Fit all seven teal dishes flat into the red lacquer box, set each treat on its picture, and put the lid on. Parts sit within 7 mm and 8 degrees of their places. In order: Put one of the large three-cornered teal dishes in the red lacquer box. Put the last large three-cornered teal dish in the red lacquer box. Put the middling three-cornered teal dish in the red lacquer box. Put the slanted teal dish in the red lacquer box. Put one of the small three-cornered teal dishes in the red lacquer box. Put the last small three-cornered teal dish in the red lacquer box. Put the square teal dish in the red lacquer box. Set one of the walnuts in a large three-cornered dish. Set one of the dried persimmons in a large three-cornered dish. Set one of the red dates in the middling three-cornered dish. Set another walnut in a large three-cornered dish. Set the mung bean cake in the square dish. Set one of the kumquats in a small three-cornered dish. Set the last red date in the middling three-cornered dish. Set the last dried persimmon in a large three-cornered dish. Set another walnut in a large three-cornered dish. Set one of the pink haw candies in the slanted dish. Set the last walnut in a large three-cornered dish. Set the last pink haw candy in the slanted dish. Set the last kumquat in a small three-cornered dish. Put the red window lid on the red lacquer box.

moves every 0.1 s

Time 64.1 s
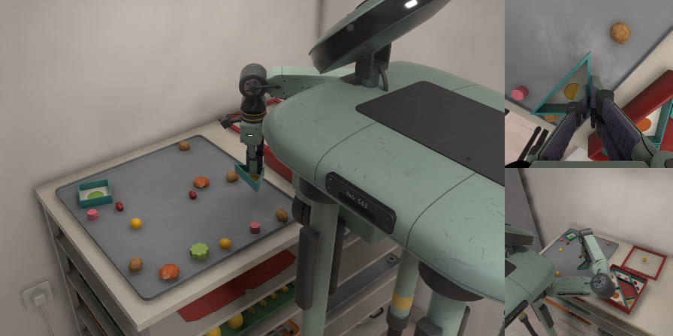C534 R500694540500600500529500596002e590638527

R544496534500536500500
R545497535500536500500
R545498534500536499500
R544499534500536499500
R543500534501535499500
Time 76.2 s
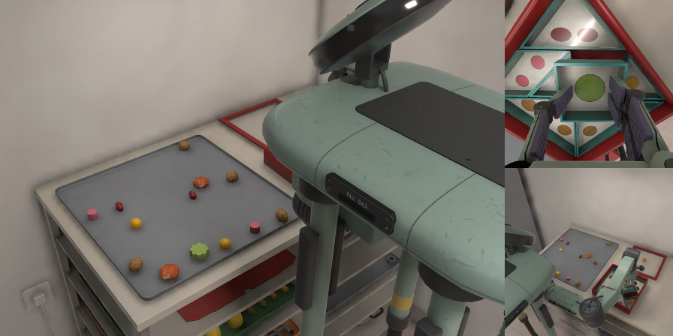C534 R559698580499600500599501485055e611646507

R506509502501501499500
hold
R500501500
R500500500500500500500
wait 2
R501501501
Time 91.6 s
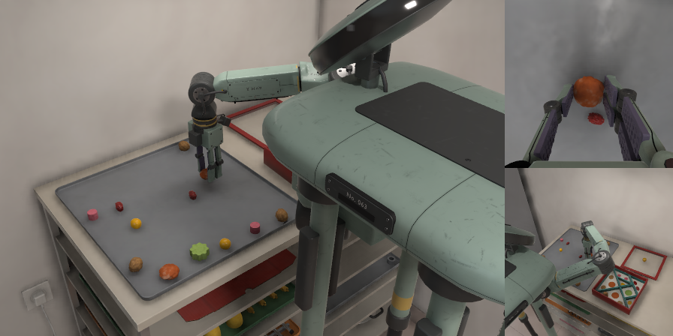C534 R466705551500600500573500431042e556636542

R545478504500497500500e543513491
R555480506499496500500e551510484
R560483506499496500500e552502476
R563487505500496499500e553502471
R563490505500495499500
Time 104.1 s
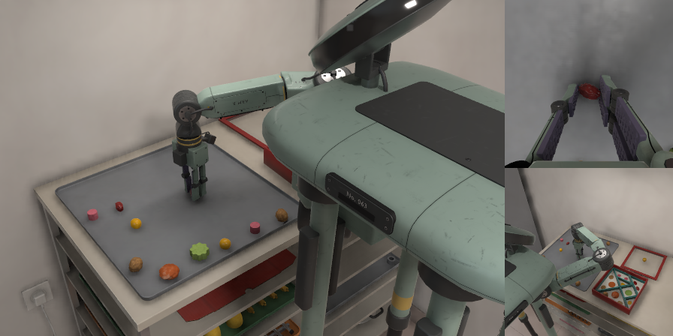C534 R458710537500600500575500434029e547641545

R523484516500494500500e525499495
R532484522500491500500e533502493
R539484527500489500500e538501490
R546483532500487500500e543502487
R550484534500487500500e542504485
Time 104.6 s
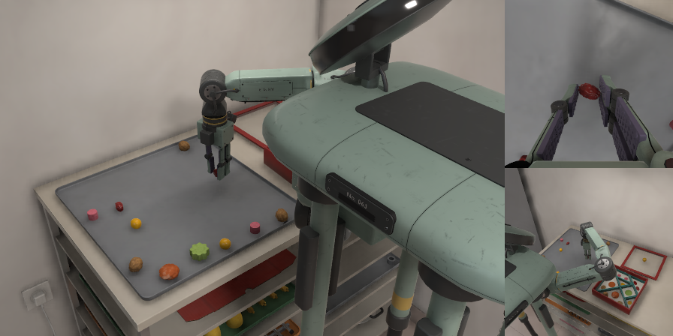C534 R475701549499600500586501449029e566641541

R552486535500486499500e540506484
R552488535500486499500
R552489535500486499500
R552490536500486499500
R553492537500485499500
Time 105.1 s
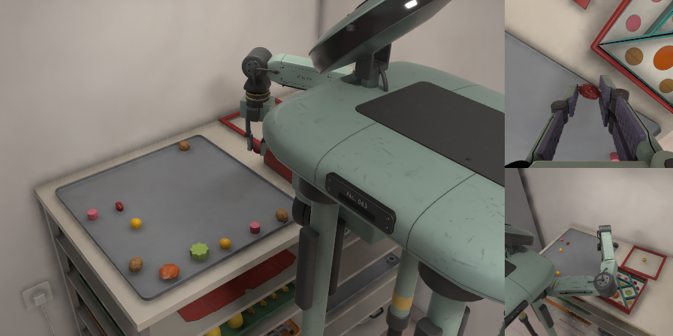C534 R503694569500600500596500472029e585644532

R552493536501485500500
R553495537501485500500
R554497537501485499500
R554501537500485499500
R551504535500486499500e507496492
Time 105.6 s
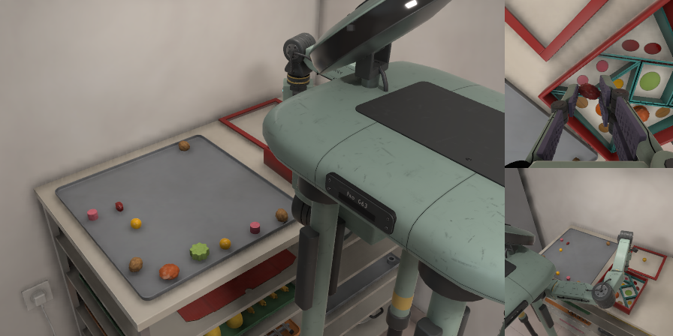C534 R531692588499600500600501499029e594648526

R545510531501488499500e505496494
R538514526501490499500
R525521518501493500500
R512523510501496500500
R503519503
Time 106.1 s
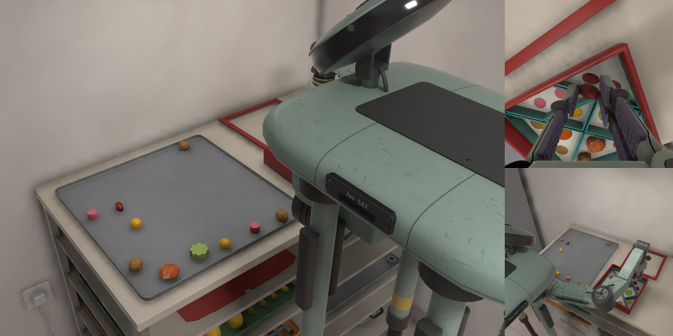C534 R548700600499600500599501515029e597651525

R500512501
R499506500
hold
R500500500
hold
R500501500
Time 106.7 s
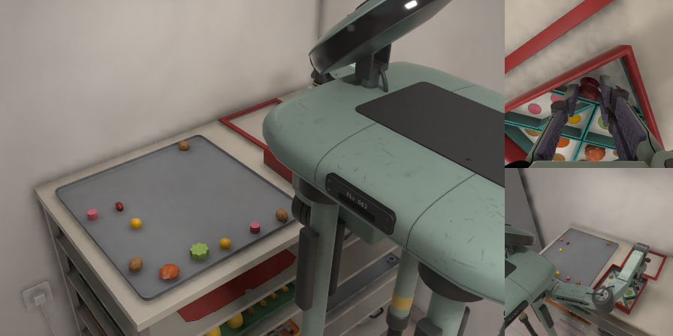C534 R548703601500600500599500515029e597652525

R500506500
R500512500
R500515500
R500513500
R500508500
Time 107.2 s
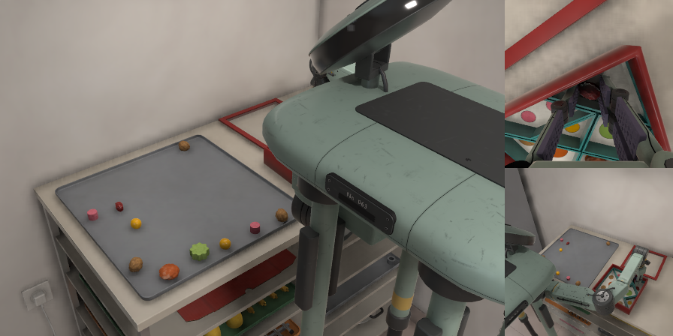C534 R548709601500600500599500515029e598655525

R500504500500500500505
R500502500
hold
hold
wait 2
R500491500
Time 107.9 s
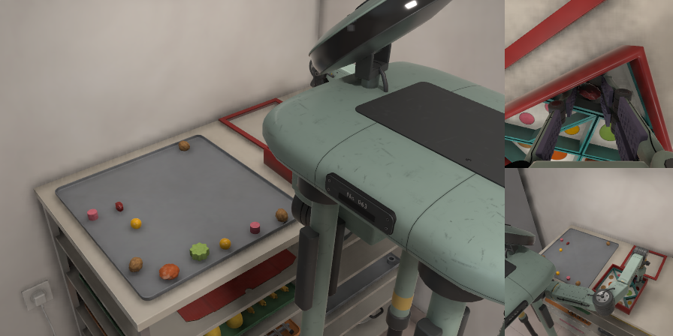C534 R548710601500600500599500515034e598655525

R500481500
R499470500
R495464500500501500513
R478466500500507500500
R459471500500513500500
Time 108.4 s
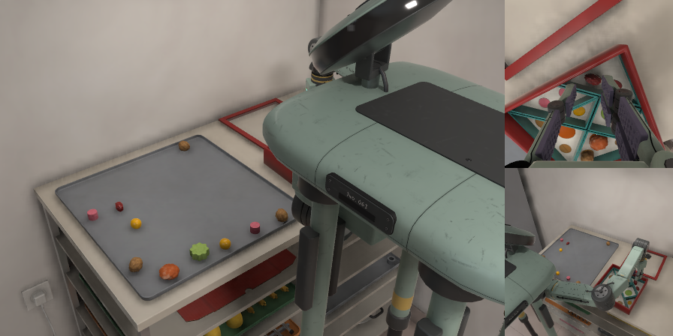C534 R547697601500600500599500513035e594648526

R446483500500516499500
R440491500500518500500
R439498500500519500500
R439500500500519500500
R438502500500519500500
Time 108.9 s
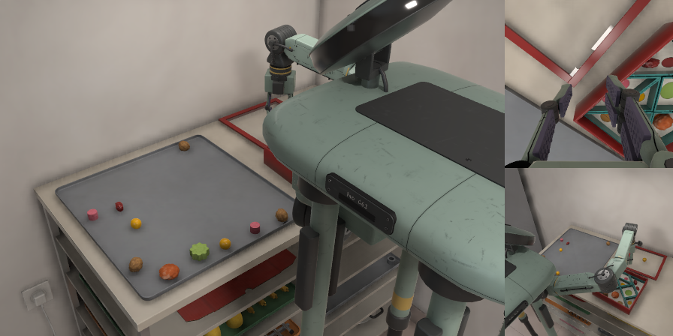C534 R514690600500600500598500478047e576642537

R438504500500519501500
R440506500500519501500
R440507500500518500500
R438508500501519500500
R440510500501519500500
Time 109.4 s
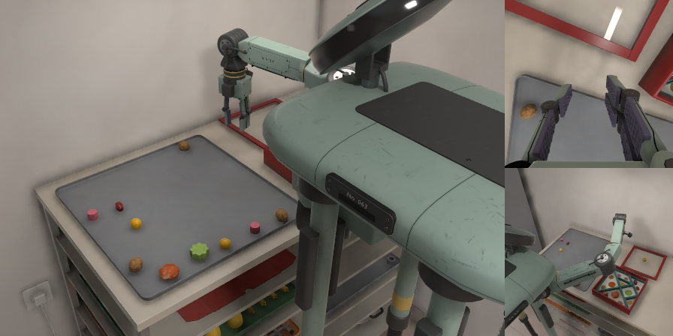C534 R481694600501600500584499446047e552642545

R439511500501519501500
R441512500501518501500
R446511500501516500500
R453510501501514500500
R463510501501512501500
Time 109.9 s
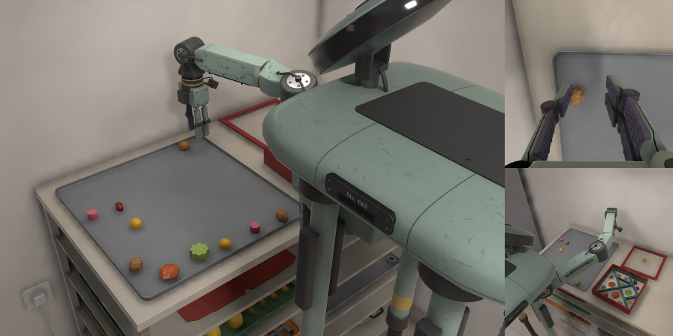C534 R454699599501600500565499424047e524646546

R472510501500509501500
R483507501500505500500
R490505500501503500500
R496503500
hold
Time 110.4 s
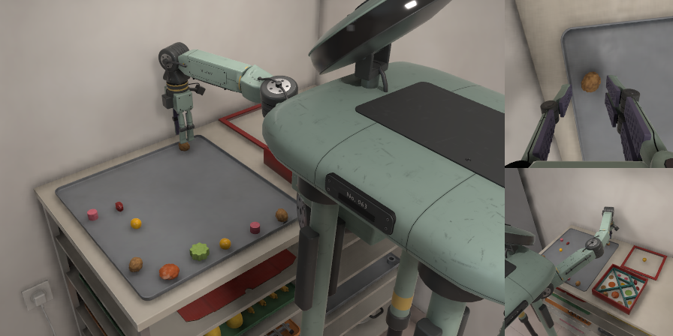C534 R442703599500600500555500417047e514648545

hold
R501503499500488500500
R501506499500476500500
R502508499500470500500
R501509498500471500500
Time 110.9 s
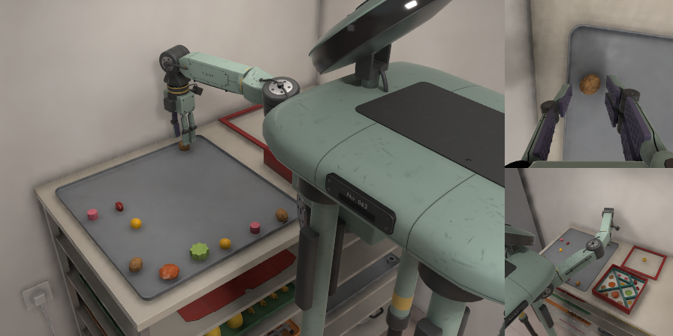C534 R443705599500600500576500436047e516650546

R500509498500482500500
R500509499
R501509501500499500500
R500507500
R500504500
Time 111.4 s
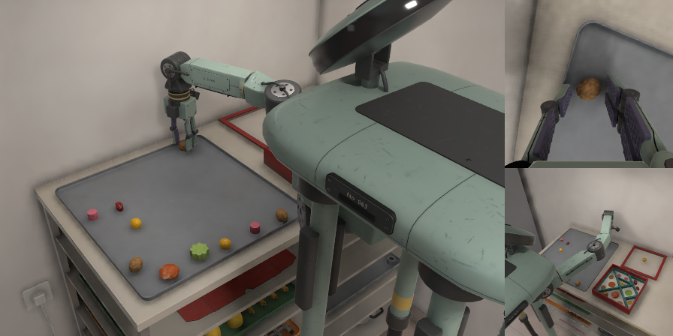C534 R443709598500600500586500449047e517652546

R500502500500500500483
hold
hold
hold
hold
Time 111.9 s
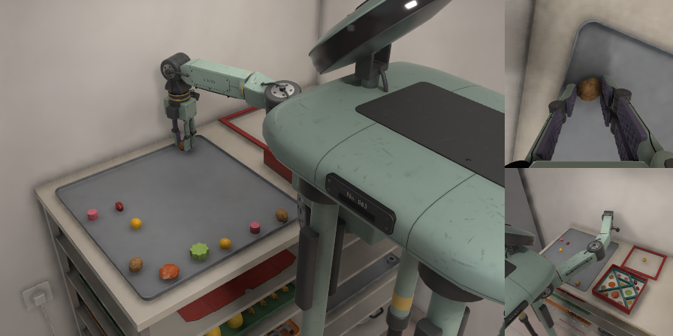C534 R443710598500600500586500449033e517652546

hold
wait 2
R503495498500498500500
R508489496500494500500
R517485491500488500500
R525485486499482500500e535493503
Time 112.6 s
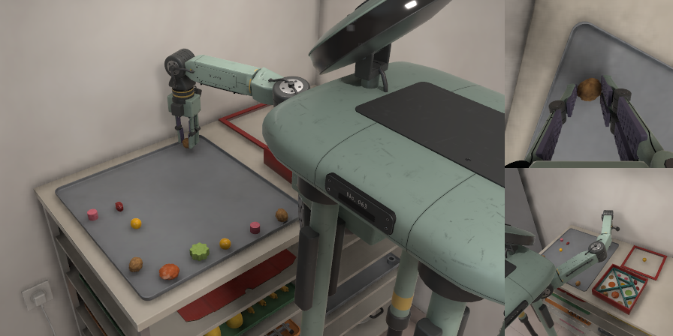C534 R448705595500600501592500460032e522650547

R535484481499475500500
R542485478500469500500
R549485474500464500500
R553486471499461500500
R555487470498459499500
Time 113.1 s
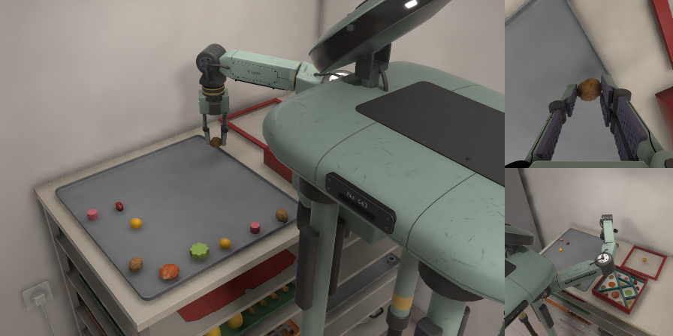C534 R472698583499600501598500520032e551645546

R555489471499459499500
R555490471499460499500
R555491470499460499500e554508478
R555492470498459499500
R554494471498460499500e550502469
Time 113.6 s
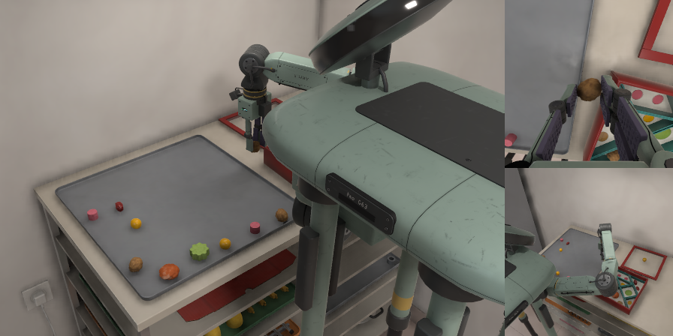C534 R501693568500600501558499581032e581647535

R554495471499460499500e547496464
R554496471499460500500e546500460
R555498470498459500500e545499454
R553501471499461499500e541496450
R548506474499465499500e534497452
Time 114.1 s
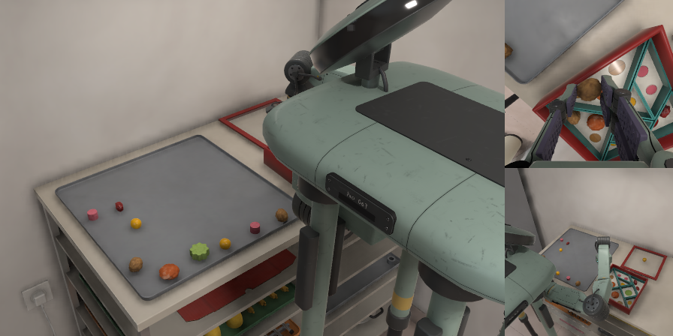C534 R527692554499600501498499600032e606646512

R539513478499471499500e527508461
R522521488499483500500
R509525495499493500500
R501520500
R500513500
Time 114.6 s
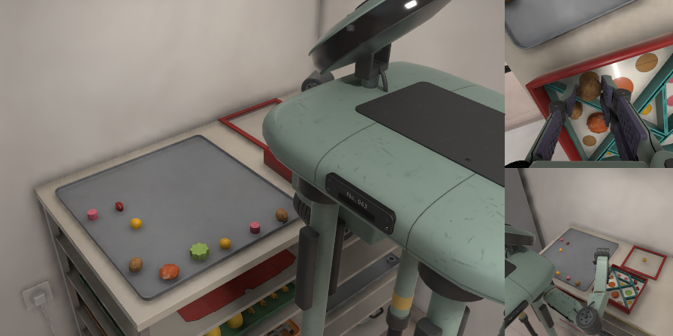C534 R538702549499600500470500595032e615652502

R500506500
hold
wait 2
R500505500500501499500
R500510500500502500500
R500512500500502500500
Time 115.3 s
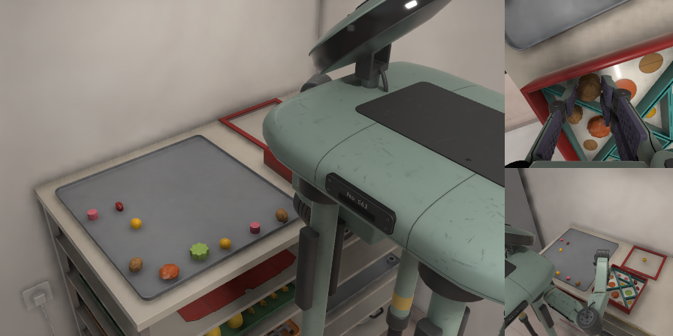C534 R538705549500600500471500596032e615653502

R500510500
R499507500
R500504500500500500507
hold
R500500500
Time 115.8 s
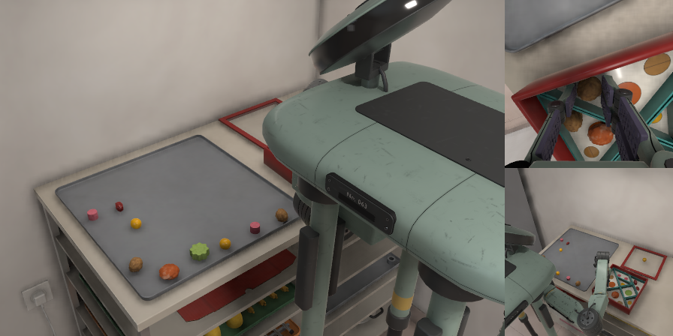C534 R538708548500600500472500596038e615655502

hold
hold
hold
R500491500
R500480500
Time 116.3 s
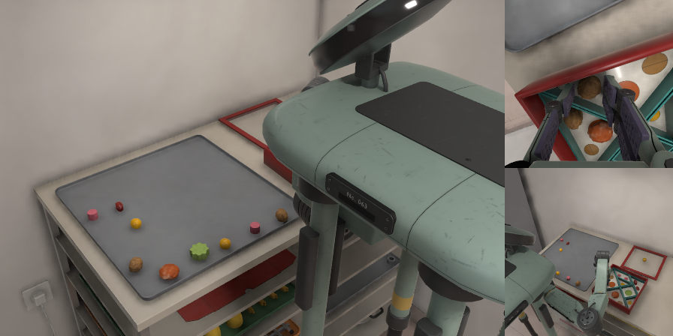C534 R538706549500600500472500596040e615654502

R498470498
R493467493500501500516
R479474480500502500500
R464484466500503500500
R455493457500503500500
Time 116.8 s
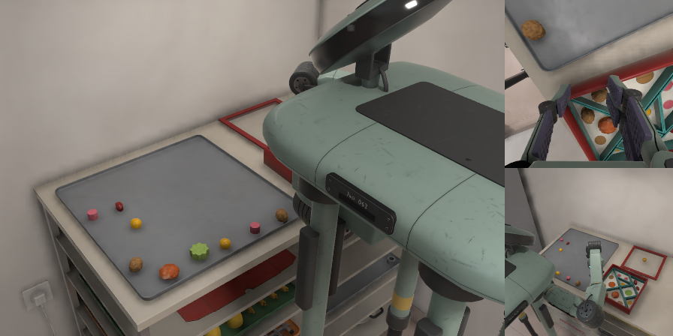C534 R530693540500600501475499597051e612645504

R453498456499504500500
R452502458499504500500
R451504461499504501500
R446505463499504501500e454489544
R444505466499504501500e443502553
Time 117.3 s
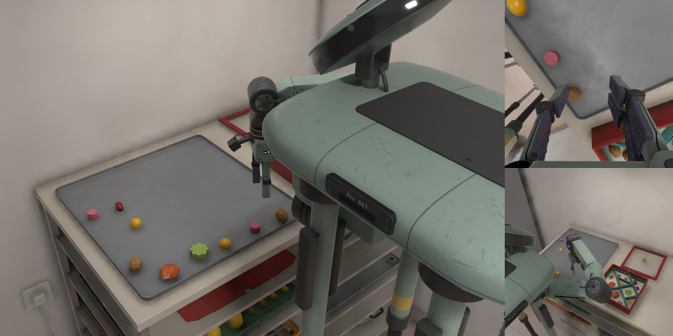C534 R504694519501600501482500598056e594634520

R443507461499504501500e433507554
R448508455500504501500e429505545
R456508448500504501500e425507537
R463509445500504501500e426501526
R469510452499503501500e431502516
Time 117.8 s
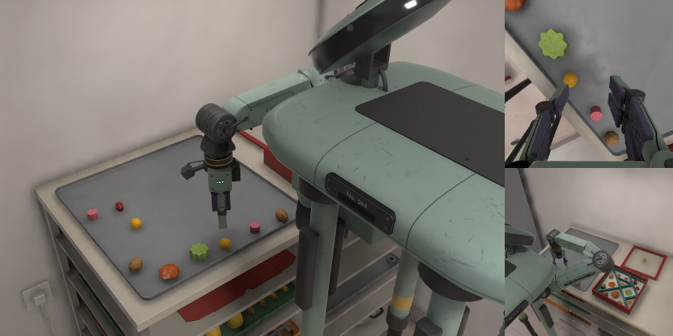C534 R478698491501600501490499599056e556635542

R471509459499503501500e435506511
R474509470499503501500e448504505
R479508479
R486507487
R492505493
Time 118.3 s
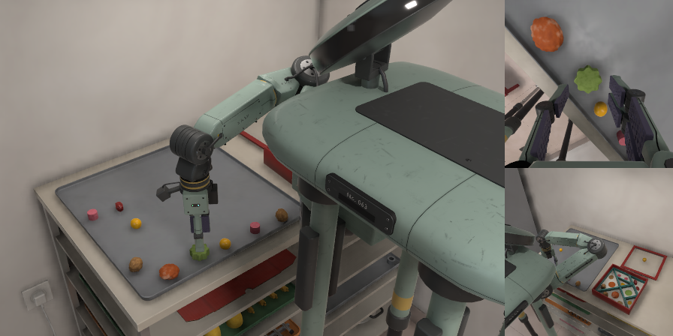C534 R467702479500600500493500600056e530635544

R497503497
R499501499
R500500500500501500500
hold
R500500500
R500501500
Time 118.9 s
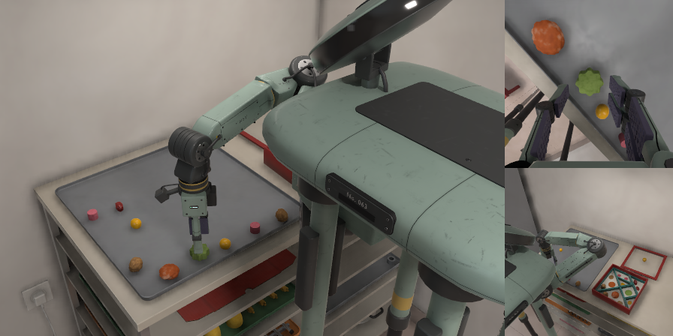C534 R467703478500600500494500600056e529635543

R500506500
R499512500
R499515500
R500514500
R500510500
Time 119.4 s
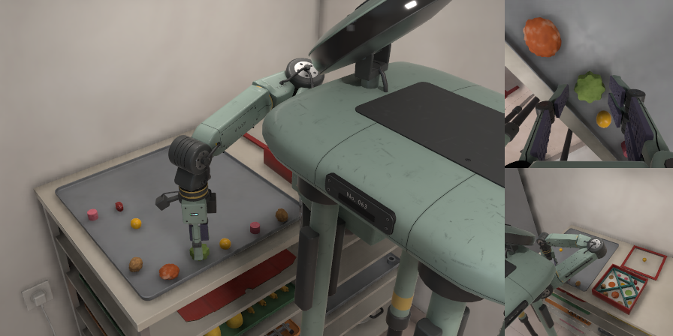C534 R466708478500600500494500600056e527637544

R500505500
hold
hold
R500500500500500500484
hold
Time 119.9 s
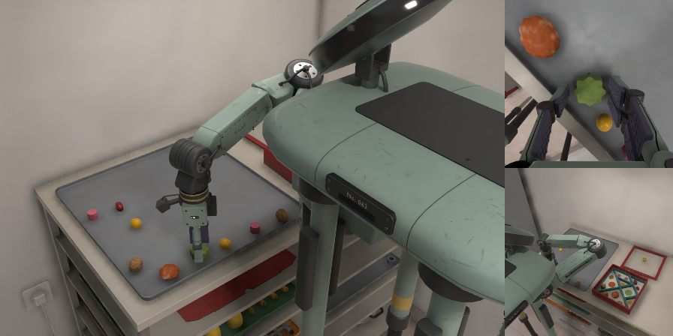C534 R466710478500600500494500600052e527637544

hold
hold
hold
hold
hold
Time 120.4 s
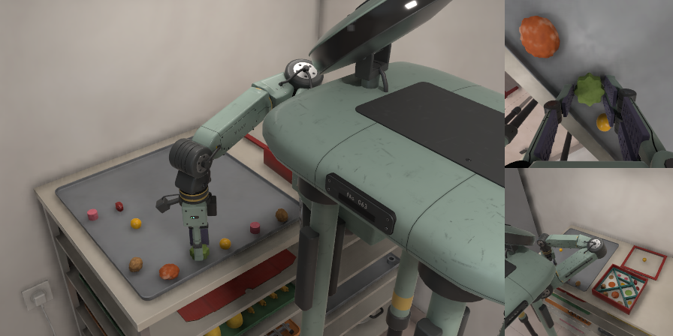C534 R466710478500600500494500600041e527637544

hold
R501494501
R502487503
R507479507
R513475513500501500500
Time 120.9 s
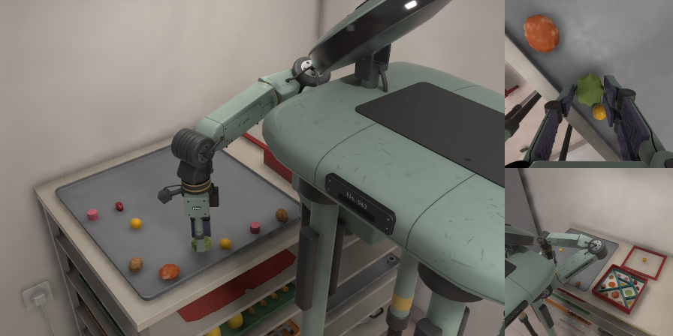C534 R468705480500600500494500600040e531636544

R522474523500502500500
R530476532500502500500
R537480539500502500500e567517496
R542484543500503499500e571523491
R543489545500504499500
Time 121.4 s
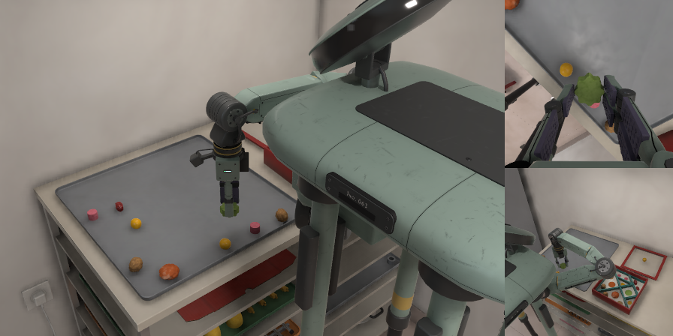C534 R486692500499600500498500600040e562641542

R544492546500504499500e569515473
R544494547500503499500e565506465
R545496547500503499500e560497457
R545499547501503499500e552496456
R545501547501503499500e543495457
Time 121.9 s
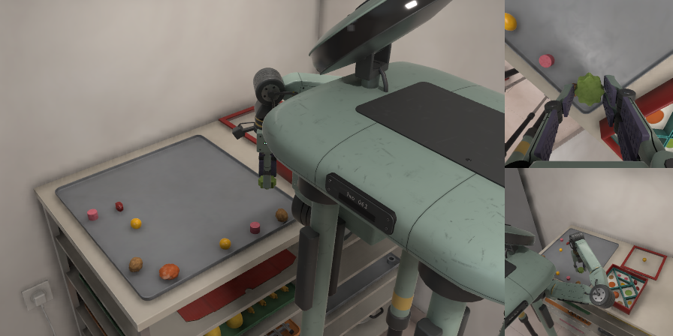C534 R509690524499600500504500600040e596646524

R545502548501504499500e535495460
R545502548501504499500e526492464
R545504547501503499500e520499472
R546505547500503499500
R544507547500503500500
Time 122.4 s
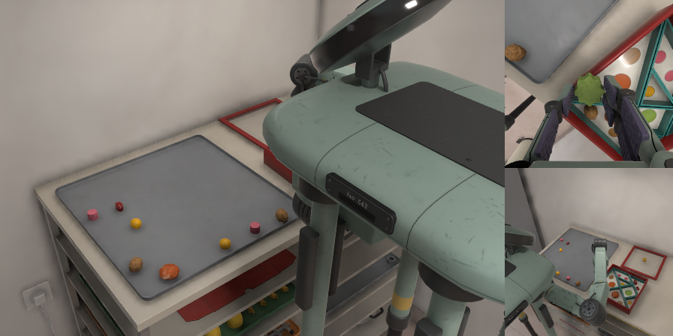C534 R533692550499600499510501599040e610646508

R544509547501504500500e507496486
R545511547501504499500e504493490
R545511547501503499500e502500497
R538512541501503499500
R534513537
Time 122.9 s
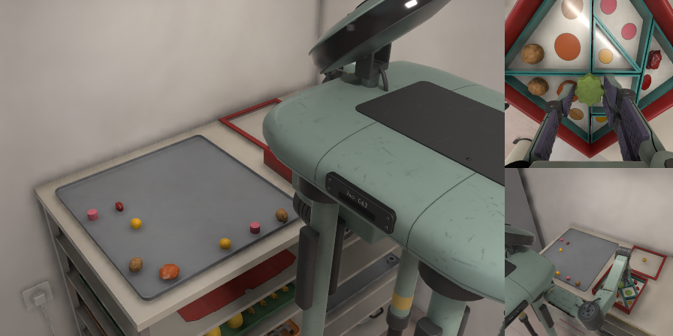C534 R554697573499600499517501599040e612647505

R526514528501502499500
R520514521
R512512513501501499500
R506509507
hold
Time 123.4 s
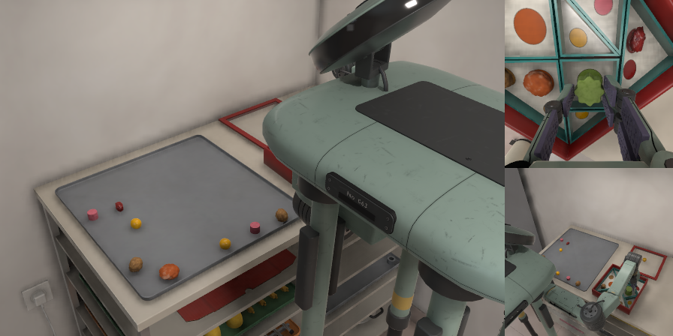C534 R561703581500600499518501598040e612651507

hold
hold
R500502500
R500504500
R500506500
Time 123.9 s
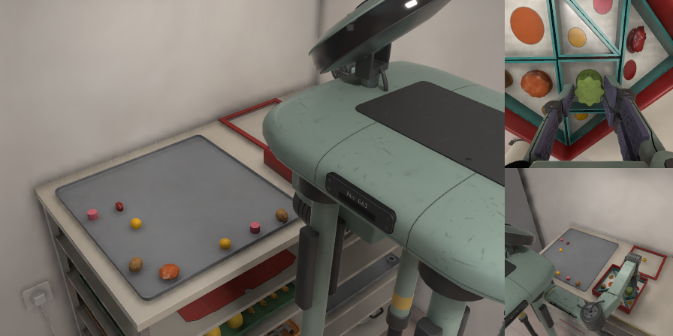C534 R562704581500600500518500598040e612651507

R500506500
R500506500
R500506500
R500506500
R499505500
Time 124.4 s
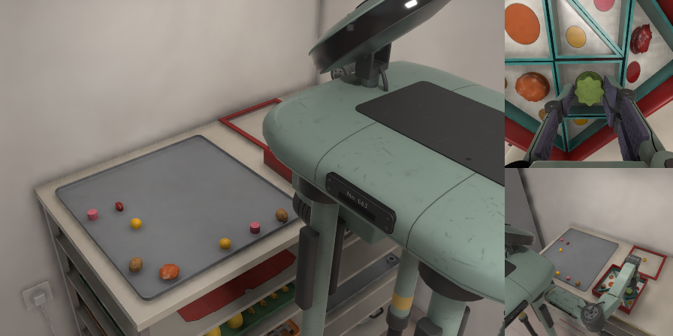C534 R562707581500600500518500598040e612653507

R499505500
R500504500
hold
hold
R500500500500500500507
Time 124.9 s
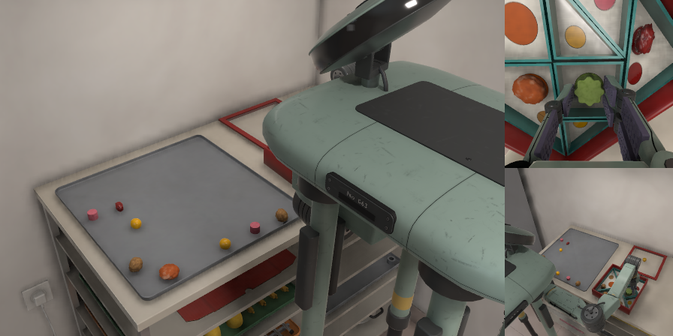C534 R561708581500600500518500598040e612654507

hold
hold
hold
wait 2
R499490500
R497480498500499500491
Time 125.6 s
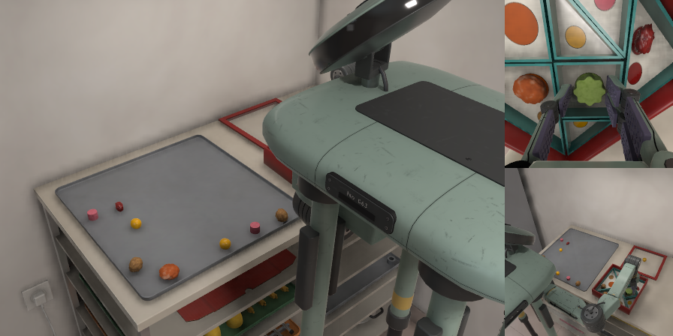C534 R561707581500600500518500598047e612653507

R486475492500497500500
R472478485500494500500
R457482478500490500500
R448487473500488500500
R443490470500487500500
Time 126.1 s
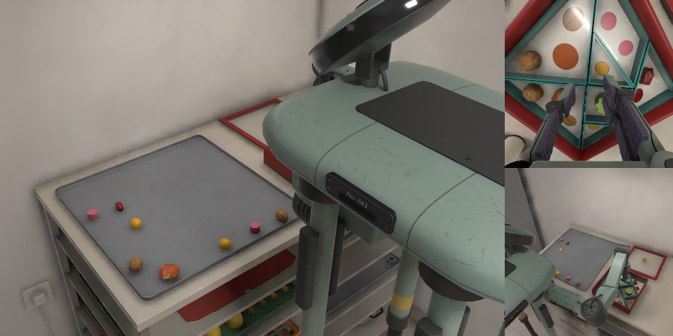C534 R544696572500600500505500600038e609647510

R441493469499487501500
R440496468499486501500
R438498467500486501500
R438499467500486500500
R438501467499486500500
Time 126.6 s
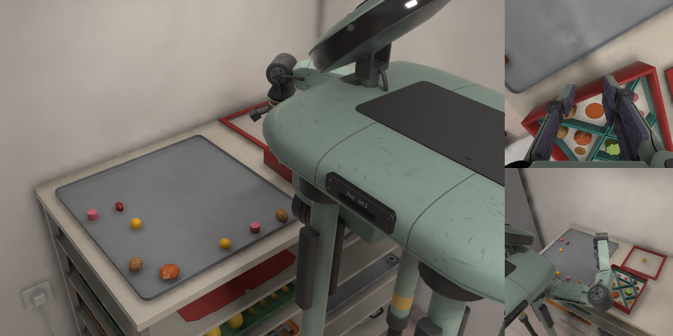C534 R516694556500600501482499598038e597642522

R439502468499486501500
R438502467499486501500
R439502468500486501500
R438503468500486501500
R439504468500486501500
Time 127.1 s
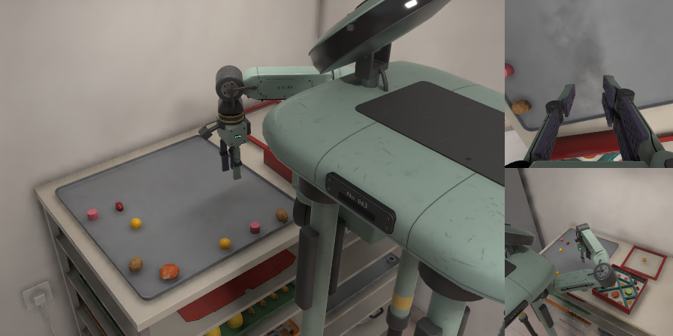C534 R481695537501600500455500590038e571638538

R439504467499486501500
R440505468499487501500
R438505468500486501500
R440506469500486501500
R440507468500486501500
